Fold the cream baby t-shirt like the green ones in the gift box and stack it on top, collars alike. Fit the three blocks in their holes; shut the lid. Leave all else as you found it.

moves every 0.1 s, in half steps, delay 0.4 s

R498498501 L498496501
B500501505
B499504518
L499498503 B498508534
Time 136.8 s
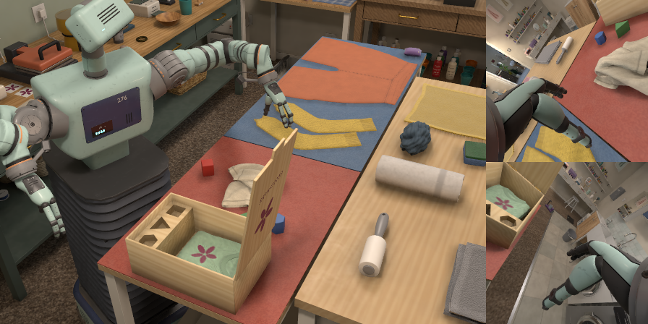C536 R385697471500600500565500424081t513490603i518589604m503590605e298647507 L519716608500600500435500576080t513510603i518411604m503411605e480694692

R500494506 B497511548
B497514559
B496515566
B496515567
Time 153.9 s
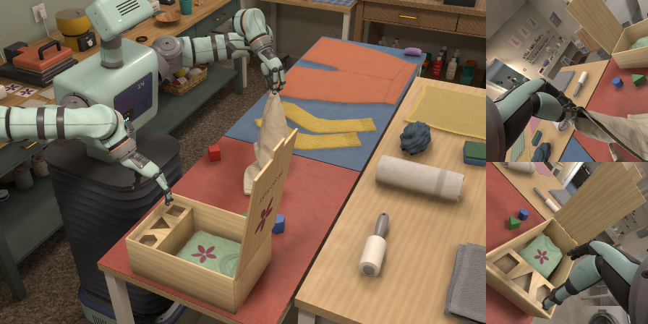C536 R439697493500600500589500453081t513490603i518589604m503590605e345646495 L516677582510599486441517579000t513468605i518456606m503459604e506677669

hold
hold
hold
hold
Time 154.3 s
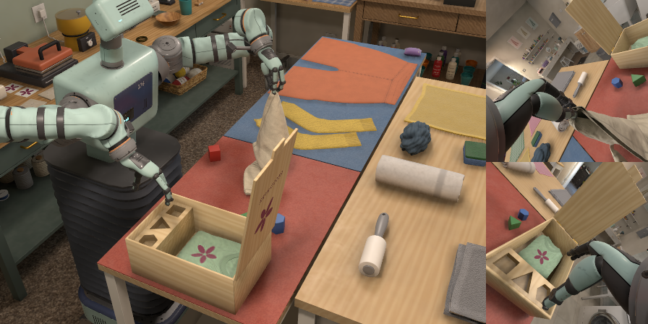C536 R439697493500600500589500453081t513490603i518589604m503590605e345646495 L516677582510599486441517579000t513468605i518456606m503459604e506677669

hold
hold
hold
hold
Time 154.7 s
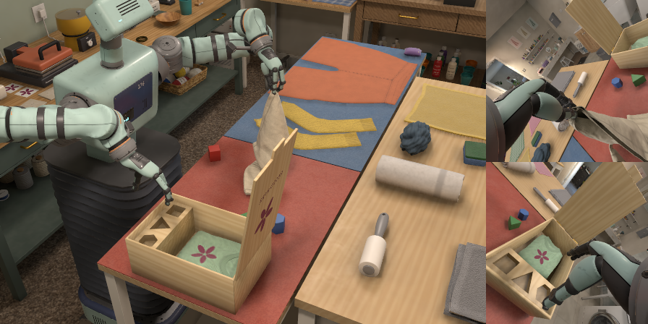C536 R439697493500600500589500453081t513490603i518589604m503590605e345646495 L516677582510599486441517579000t513468605i518456606m503459604e506677669

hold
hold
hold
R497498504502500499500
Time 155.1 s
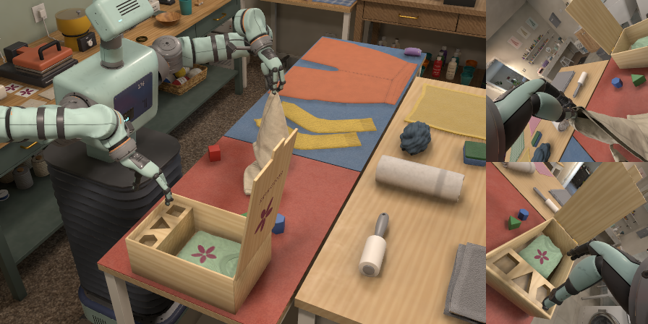C536 R439697493500600500589500453081t513490603i518589604m503590605e345646495 L516677582510599486441517579000t513468605i518456606m503459604e506677669

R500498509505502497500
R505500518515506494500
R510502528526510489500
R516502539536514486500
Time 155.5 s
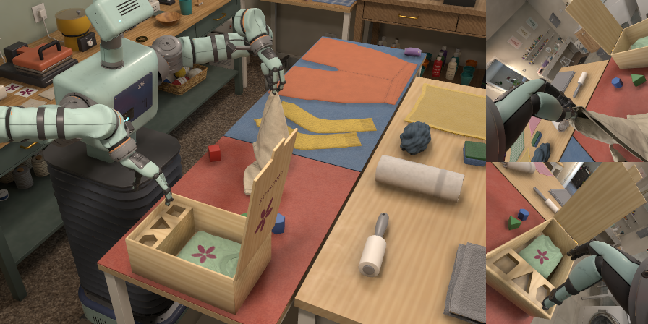C536 R439697493500600501589500453081t513490603i518589604m503590605e345646495 L516677582510599486441517579000t513468605i518456606m503459604e506677669

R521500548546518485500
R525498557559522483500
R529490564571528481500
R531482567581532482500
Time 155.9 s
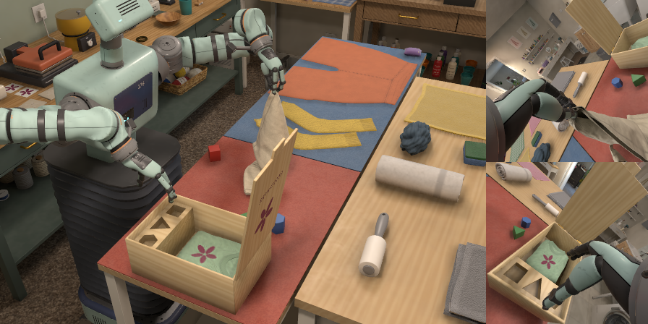C536 R442698500508598518585503447081t513490603i518589604m503590605e345649493 L516677582510599486441517579000t513468605i518456606m503459604e506677669

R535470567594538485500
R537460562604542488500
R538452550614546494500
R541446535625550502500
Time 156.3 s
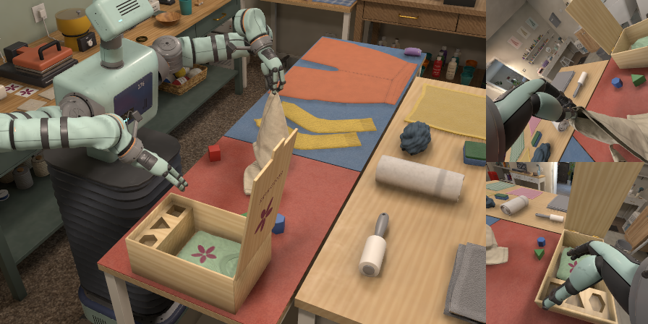C536 R450696514528575561574523437081t513490603i518589604m503590605e346652491 L516677582510599486441517579000t513468605i518456606m503459604e506677669

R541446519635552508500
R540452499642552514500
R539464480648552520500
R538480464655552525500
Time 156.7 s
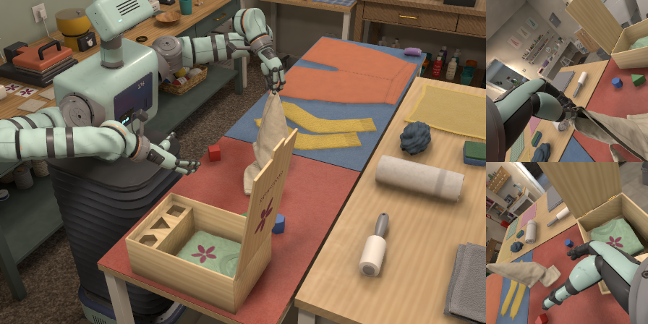C536 R460684526557507582555570456081t513490603i518589604m503590605e349658487 L516677582510599486441517579000t513468605i518456606m503459604e506677669

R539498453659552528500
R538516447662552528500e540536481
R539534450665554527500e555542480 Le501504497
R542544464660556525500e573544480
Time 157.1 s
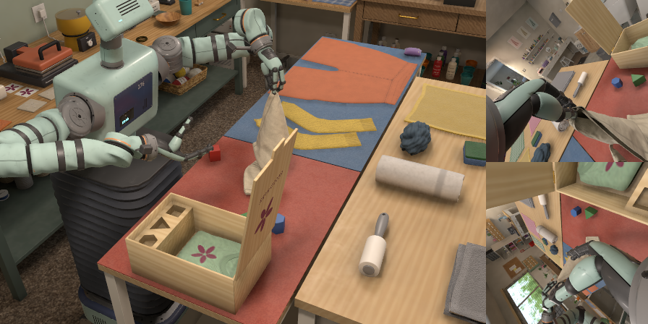C536 R470675520584452524539586533081t513490603i518589604m503590605e354665483 L516677582510599486441517579000t513468605i518456606m503459604e506677669

R544550486648554524500e592542486
R546548514629552527500e608540491
R542544546612546532500e624530503
R533538575591540536500e629516514
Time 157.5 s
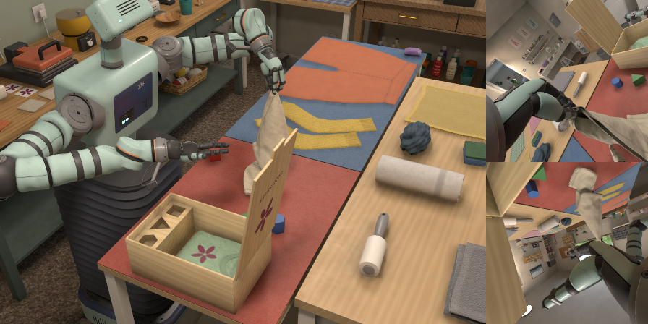C536 R479683507584494445555513583081t513490603i518589604m503590605e365674479 L516677582510599486441517579000t513468605i518456606m503459604e506677669

R520530595571536542500
R504524606553530545500
R489514608535526545500e618480549
R476504605520520542500e609476558
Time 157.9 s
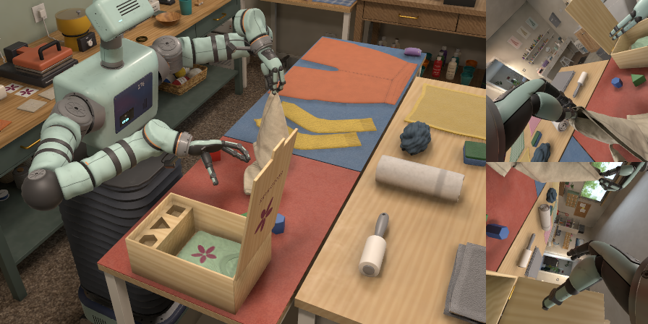C536 R488696515555562444583470548081t513490603i518589604m503590605e390680479 L516677582510599486441517579000t513468605i518456606m503459604e506677669

R470496597506514537500e595470561
R468490585496510531500e583468565
R467484576491506525500e570466565
R469484566486504521500e560470563
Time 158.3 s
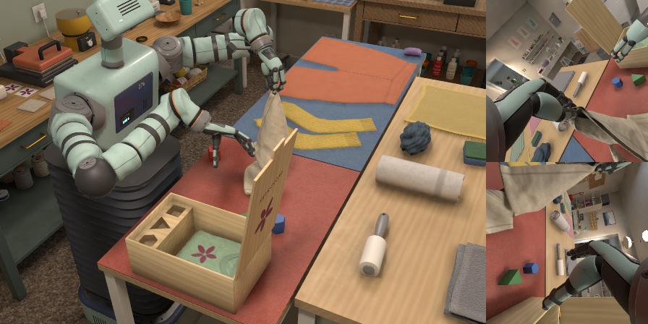C536 R485701538519589459597489523081t513490603i518589604m503590605e416676489 L516676583510599486441517579000t513468605i518456606m503459604e506677669

R473482557483500516500e549472560
R476482549485498510500e539478552
R480482540486498507500e530482545
R484486529489498506500e523492535
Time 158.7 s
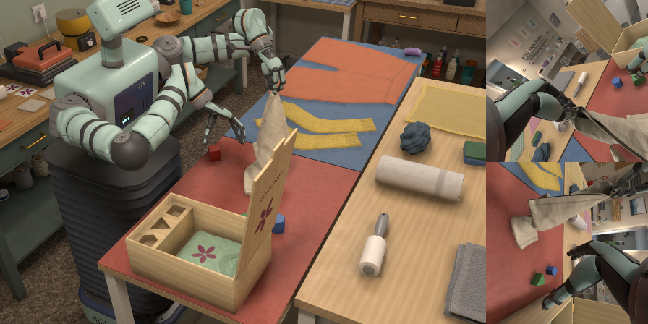C536 R478699555499588452598510517081t513490603i518589604m503590605e431668503 L517677583510599486441517579000t513468605i518456606m503459604e505677669

R488490520493498504500e515496524
R493492513494498501500e509498513
hold
hold
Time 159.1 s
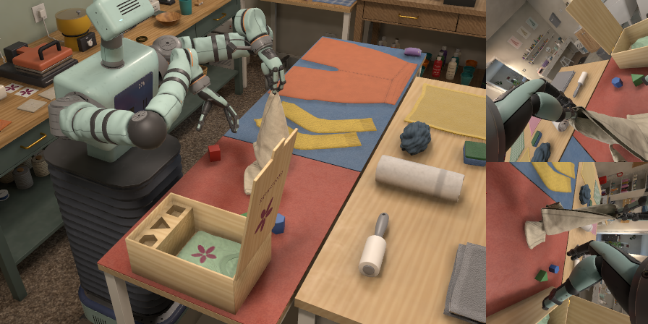C536 R474695564495582443597519517081t513490603i518589604m503590605e438663513 L517677583510599486441517579000t513468605i518456606m503459604e506677669

hold
hold
R496496500
R493494499
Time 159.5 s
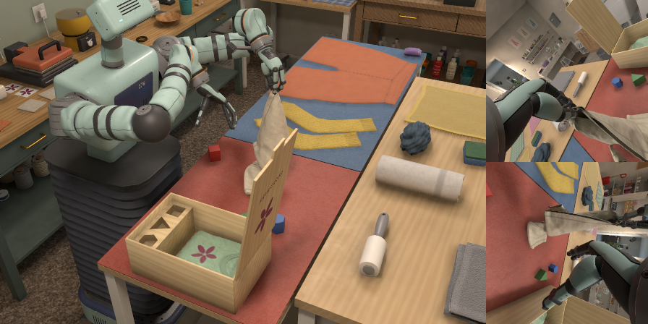C536 R474695566495580440596520518081t513490603i518589604m503590605e440662515 L517677583510599486441517579000t513468605i518456606m503459604e506677669

hold
hold
R498498501
R499502507t500506501i500494501m500494500
R498508514t500511501i500489501m500488500e507504510
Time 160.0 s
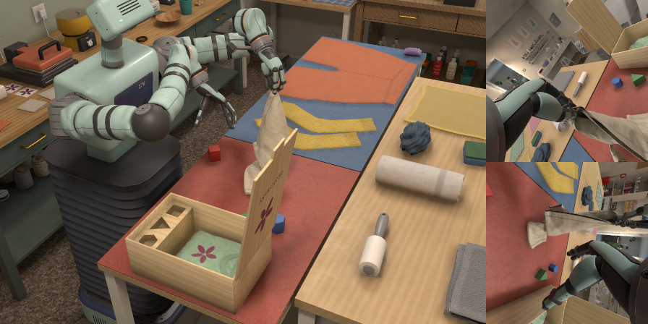C536 R473694566495580440596520518081t513490603i518589604m503590605e439661515 L517677583510599486441517579000t513468605i518456606m503459604e506677669

R500512518t500511501i500488501m500488500e507502510
R502512521t500512500i500489500m500488500e510504515
R503514523t500512500i500489500m500488500e510498519
R504516525t500512500i500489500m500488500e510498519
R505518527t500502500i500500499m500499500e512506519
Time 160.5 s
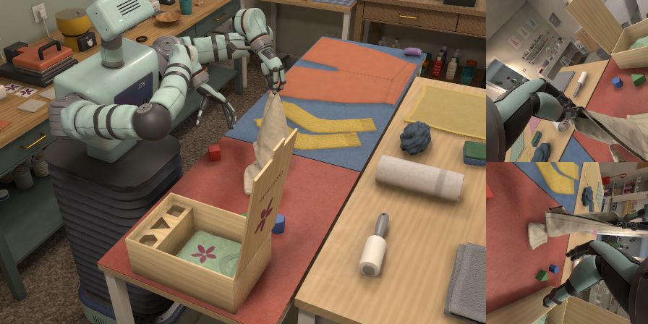C536 R474696568495580440596520517072t513497605i518581606m503582605e440661517 L517677583510599486441517579000t513468605i518456606m503459604e506677669

R506518529t500511499i500495499m500497499
R507520530t500501500i500498500m500497500
R509520529t500504500i500495500m500495500
R510520528t500501500i500499500m500499500
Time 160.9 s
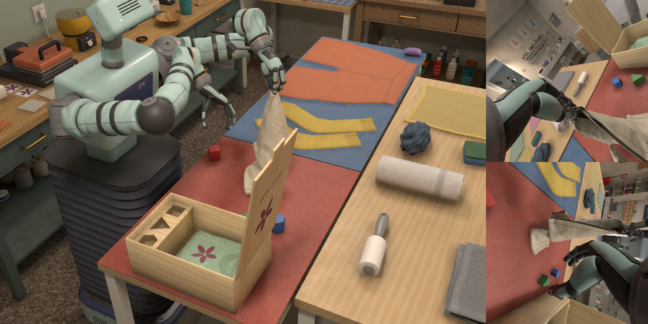C536 R475700573494580440596520517045t513510605i518568606m503568605e443660523 L517677583510599486441517579000t513468605i518456606m503459604e506677669

R511522530t501516497i500490499m500496499
R512524532t500501500i500498500m500498500e518538529
R513524534t500508499i500494500m500496500
R515522533t499493501i500503501m500500501
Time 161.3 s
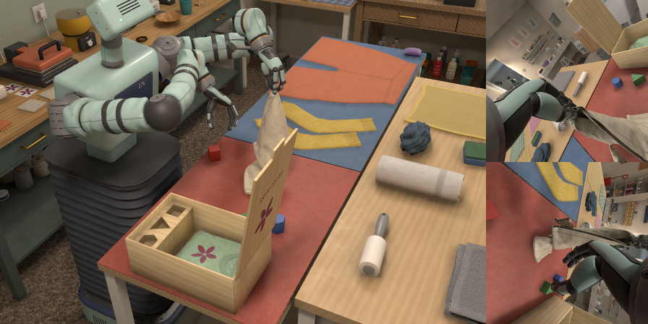C536 R478705580494580440596520517039t513514604i518565605m504565605e446662529 L517677583510599486441517579000t513468605i518456606m503459604e506677669

R515522533e510522531
R518524534m500501500e509518534
R522522534e509524534
R528522533
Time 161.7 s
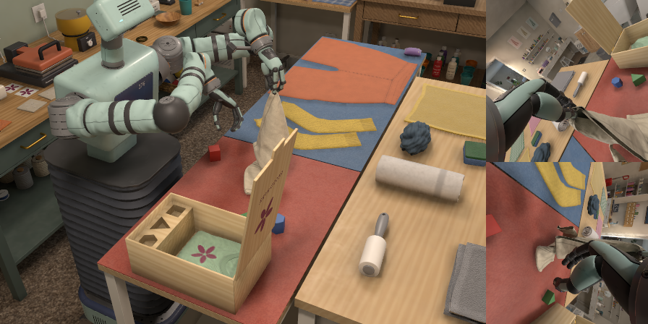C536 R482711587494580440596520517028t513521604i518560605m504563605e450668537 L517677583510599486441517579000t513468605i518456606m503459604e506677669

R534522530
R535522524
R534518518502498499500
R530516509
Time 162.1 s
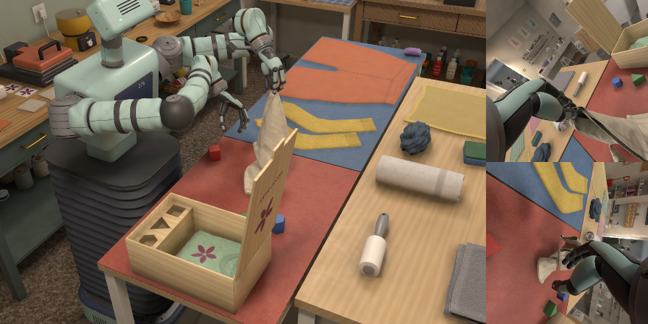C536 R487716595494580440596520517035t512515604i518563606m504563605e452673545 L516677583510599486441517579000t513468605i518456606m503459604e506677669

R525514500
R520510487
R516508478
R512506471
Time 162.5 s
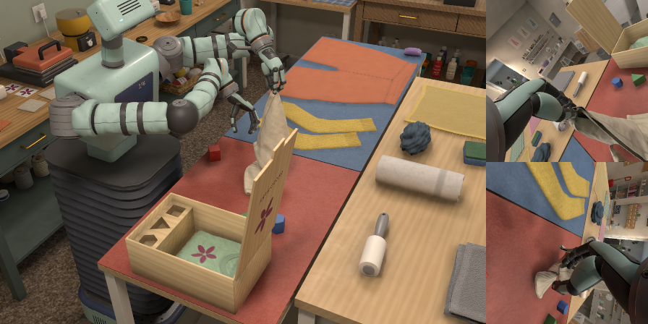C536 R495721600494580440596520518035t512515604i518563606m504563605e452680551 L517677583510599486441517579000t513468605i518456606m503459604e506677669

R510504468
R505504470
R502502474
R500502478e497516481
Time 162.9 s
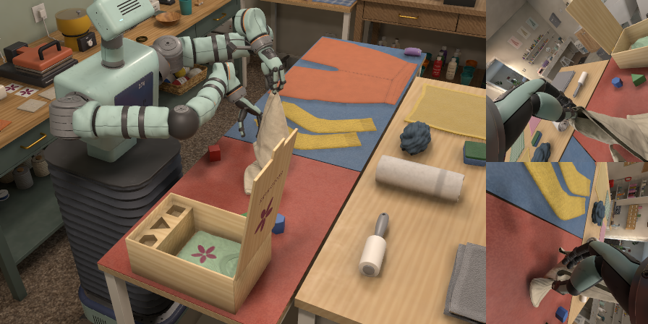C536 R500724597494580441596520518035t512515604i518563606m504563605e452684549 L517677583510599486441517579000t513468605i518456606m503459604e506677669

R499500480
R498498488
hold
hold
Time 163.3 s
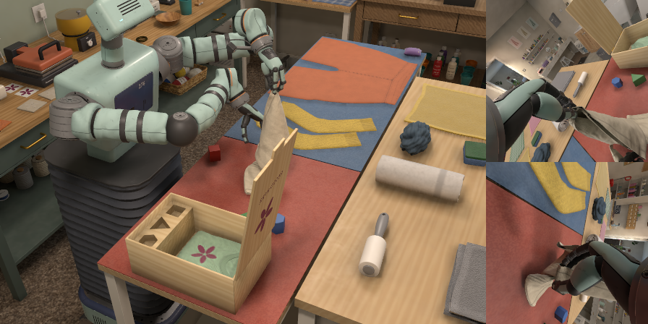C536 R502726591495580441596520518035t512515604i518563606m504563605e451686544 L517677583510599486441517579000t513468605i518456606m503459604e506677669

hold
hold
hold
hold
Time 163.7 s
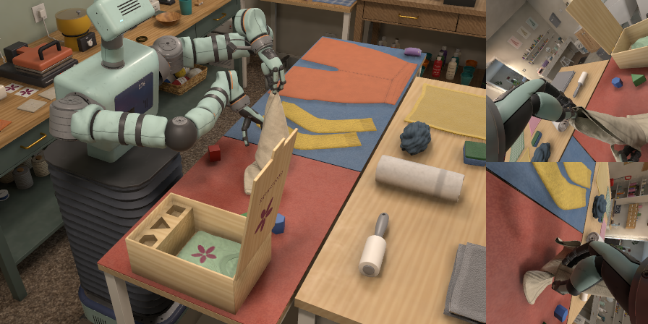C536 R502726589495580441596520518035t512515604i518563606m504563605e451686543 L517677583510599486441517579000t513468605i518456606m503459604e506677669

hold
hold
hold
hold
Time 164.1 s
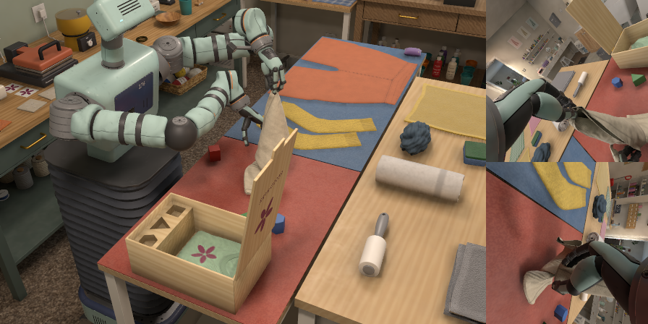C536 R502726589495580441596520518035t512515604i518563606m504563605e451686543 L517677583510599486441517579000t513468605i518456606m503459604e506677669

R496496505t500496500i500504500m500504500
R497494511t500490500i500510500m500510500
R497494515t501486500i500514500m500514500
R494492519
R493492522
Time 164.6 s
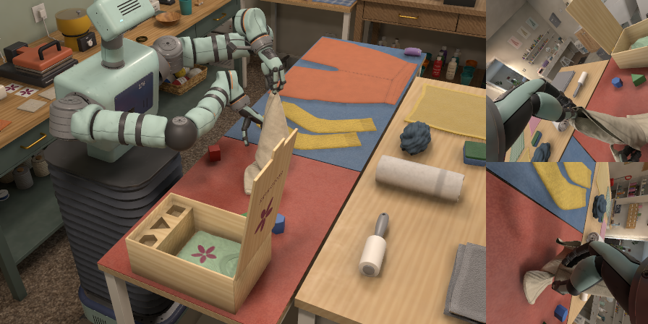C536 R502726589495580441596520518035t512515604i518563606m504563605e451686543 L517677583510599486441517579000t513468605i518456606m503459604e506677669

R496492522t500497500
R496492522
R495492521
R495492516
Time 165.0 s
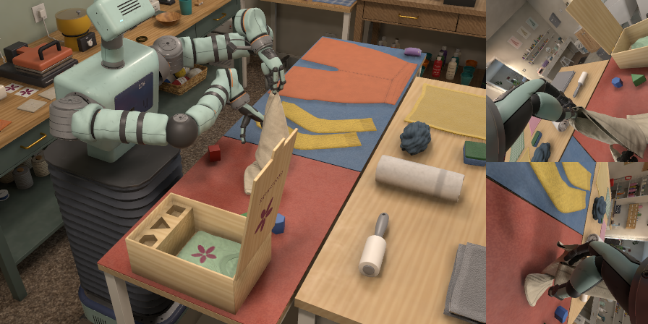C536 R502725593495580441596520518061t513503604i518576606m503577605e452685547 L517677583510599486441517579000t513468605i518456606m503459604e506677669

R496494513
R497494506
hold
hold
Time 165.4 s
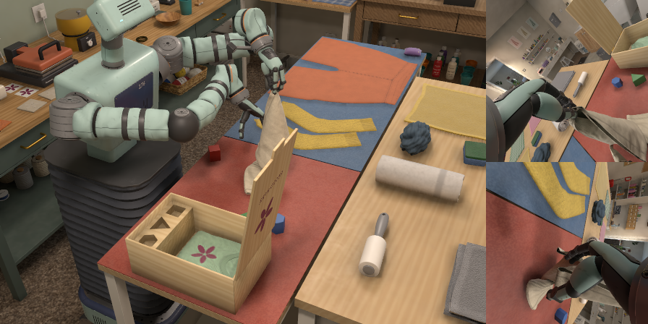C536 R501724598494580441596520518064t513501604i518577606m503578605e452684551 L517677583510599486441517579000t513468605i518456606m503459604e506677669

hold
hold
hold
R499500494
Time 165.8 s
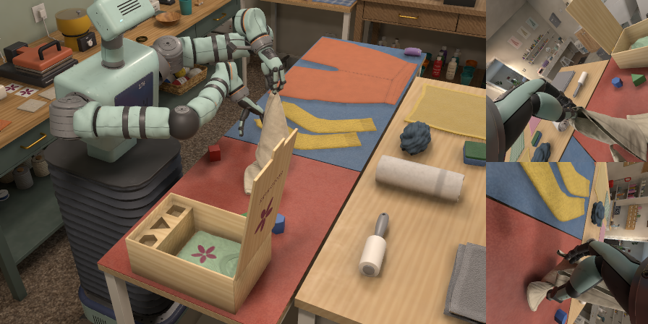C536 R501724599495580441596520518064t513501604i518577606m503578605e452684552 L517677583510599486441517579000t513468605i518456606m503459604e506677669

R502502486
R503502480
R504502478
R503504476
R505504475
R505504475
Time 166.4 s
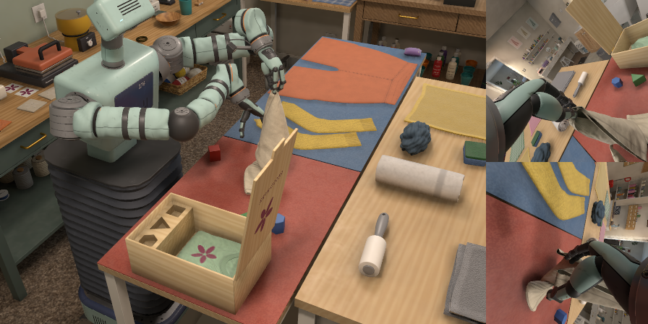C536 R502725597495580441596520518064t513501604i518577606m503578605e452685550 L517677583510599486441517579000t513468605i518456606m503459604e506677669

R504504478
R503504480
R502502486
R500498491
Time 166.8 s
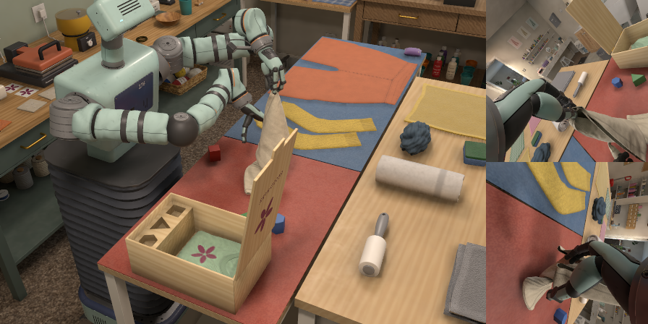C536 R504726591495580441596520518064t513501604i518577606m503578605e452686546 L517677583510599486441517579000t513468605i518456606m503459604e506677669

hold
hold
hold
hold
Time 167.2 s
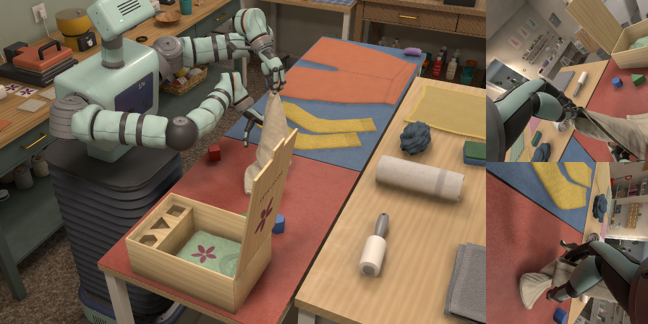C536 R505727588495580441596520518064t513501604i518577606m503578605e451687543 L517677583510599486441517579000t513468605i518456606m503459604e506677669

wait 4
Rt500505500i500497500m500495500
hold
Rt500505500i500497500m500495500
Rt500505500i500497500m500495500
Rt500505500i500497500m500495500
Ri500497500m500495500
Rt500504500i500497500m500495500
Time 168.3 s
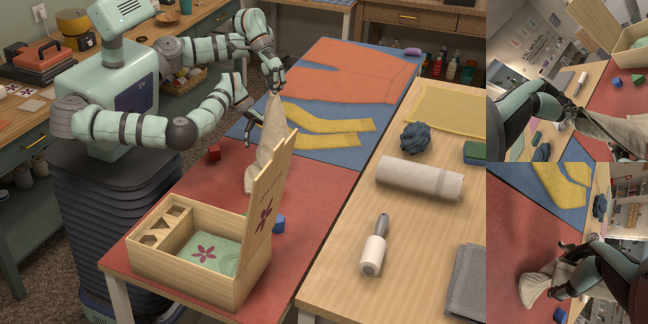C536 R505727588495580441596520518057t513505604i518575606m504573605e451687543 L517677583510599486441517579000t513468605i518456606m503459604e506677669

Rt500504500i500497500m500495500
Rt500504500i500496500m500495500
Rt500504500i500496500m500495500
Rt500504500i500496500m500495500
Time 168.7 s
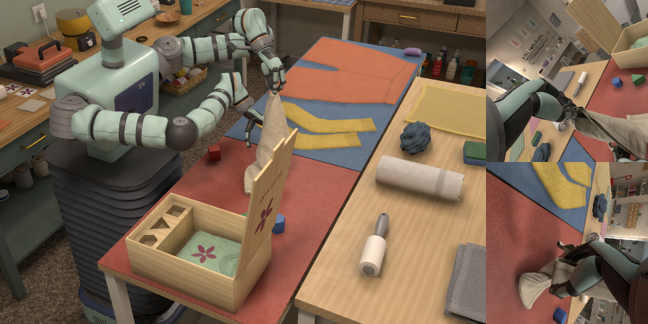C536 R505727588495580441596520518048t513509605i518571606m504568605e451687543 L517677583510599486441517579000t513468605i518456606m503459604e506677669

Rt500504500i500495500m500495500
Rt500504500i500495500m500495500
Rt500504500i500494500m500495500
Rt500504500i500494500m500495500
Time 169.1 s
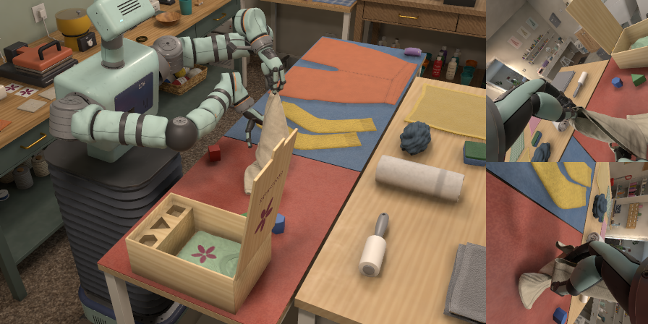C536 R505727588495580441596520518038t513514605i518567606m504562605e451687543 L517677583510599486441517579000t513468605i518456606m503459604e506677669

Rt500504500i500494500m500495500
Rt500504500i500493500m500495500
Rt500504500i500493500m500495500
Rt500505500i500493500m500495500
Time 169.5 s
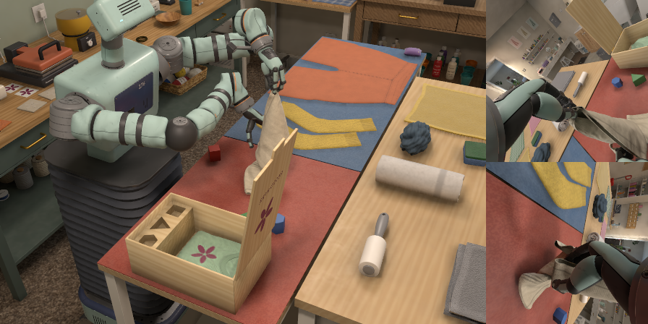C536 R505727588495580441596520518027t513518605i518561606m504556605e451687543 L517677583510599486441517579000t513468605i518456606m503459604e506677669

Rt500505500i500493500m500495500
Rt500505500i500493500m500495500
Rt499505500i500493500m500495500
Rt499505500i500493499m500495500
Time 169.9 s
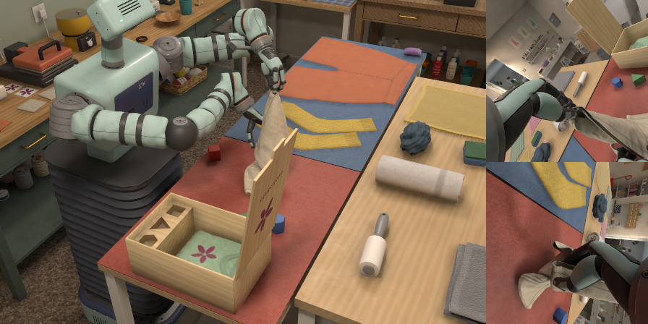C536 R505727588495580441596520518016t513522605i518553606m504550605e451687543 L517677583510599486441517579000t513468605i518456606m503459604e506677669

Rt500505500i500492499m500495500
Rt500505500i500493498m500495500
Rt500506500m500495500
Rt500507500
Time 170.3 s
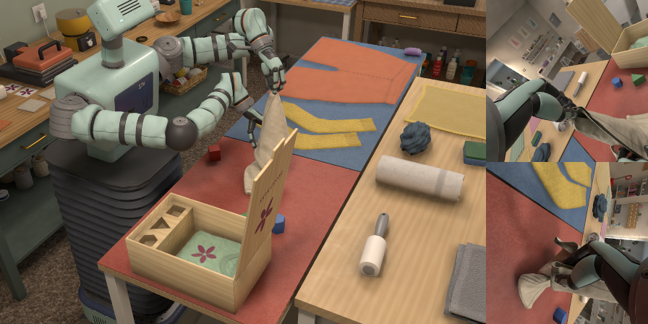C536 R505727588495580441596520518004t513528605i518545606m504544605e451687543 L517677583510599486441517579000t513468605i518456606m503459604e506677669

Rt501513496i499492497m500495498
Rt503528488i497483491m501490494
Rt505539478i496476486m502485491
Rt505539477i495476485m502486491
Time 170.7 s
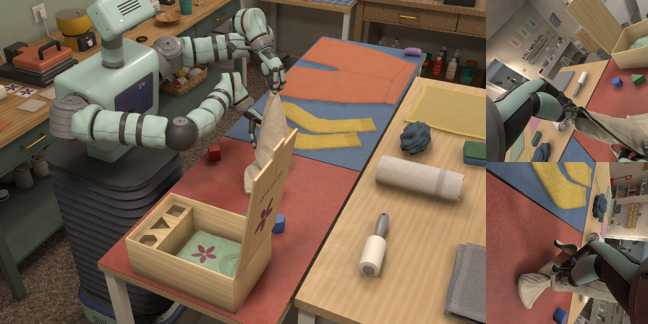C536 R505727588495580441596520518000t512529606i518541605m503541607e451687543 L517677583510599486441517579000t513468605i518456606m503459604e506677669

hold
Rt505537478
hold
hold
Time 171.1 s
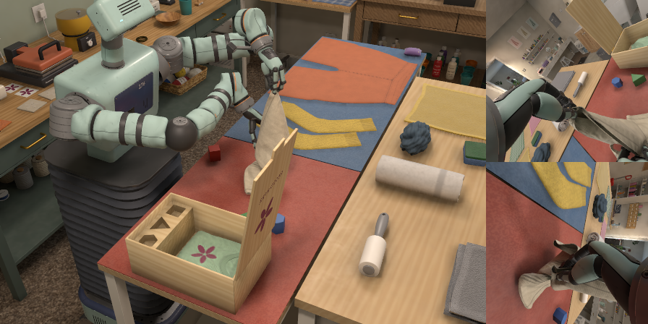C536 R505727588495580441596520518000t513532605i518540605m503538605e451687543 L517677583510599486441517579000t513468605i518456606m503459604e506677669

R492492497504498498500 L501496497
R489486497506496499500 L506494495499504498500
R488484495509496500500 L510492493499506498500
R488480495509496500500 L511490492500506500500
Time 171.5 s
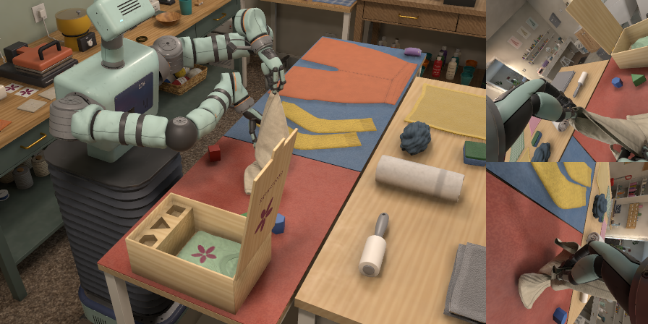C536 R505727588495580441596520518000t513532605i519540605m503538605e451687543 L517677583510599486441517579000t513468605i518456606m503459604e506677669

R486478494511494499500 L511490492498506501500
R484476495511494499500 L511490492497506499500
R484470495513494500500 L512490494499506498500
R481468494513492500500 L512488494499508498500
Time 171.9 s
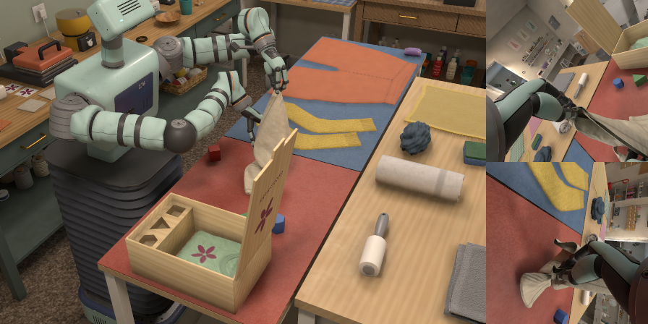C536 R503725587497584445596518522000t513532605i519540605m503538605e451687539 L519676582510598486444518581000t513468605i518456606m503459604e506678668

R478464493515490499500 L511488492499510498500
R477460494517490498500 L511488492497510499500
R475456495518490500500e488504468 L512486494497510499500
R475452495518490500500 L512486496499510498500
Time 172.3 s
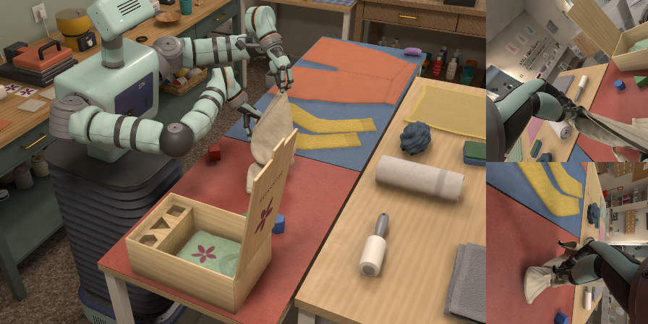C536 R500719587500589453595515529000t513532605i519540605m503538605e449686532 L523674580510598484448519583000t513467605i518456606m503459604e506679666

R475450495520490499500 L511486494499512498500
R477450494520490499500 L511484492497512499500
R478448493520490499500 L512484494497512499500
R480446492520490499500 L511486494499512498500
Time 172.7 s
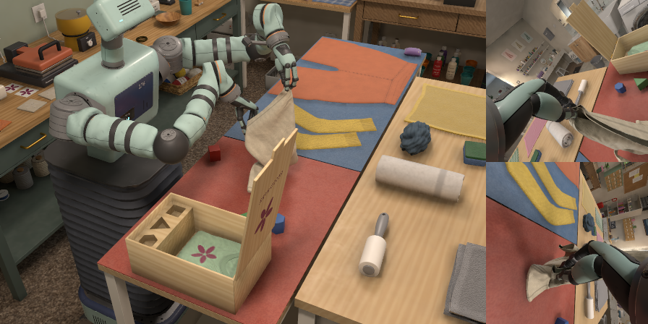C536 R496710586504594466592509538000t513532605i519540605m503538605e446685525 L526672579509598482455520587000t513467605i518456606m503459604e506679664

R480446492520488499500 L509486495499510498500
R481446494520488499500e490506481 L509484495496510497500
R485446492518490500500e493506486 L511484494496512497500
R487446493518490500500 L511486494499512498500
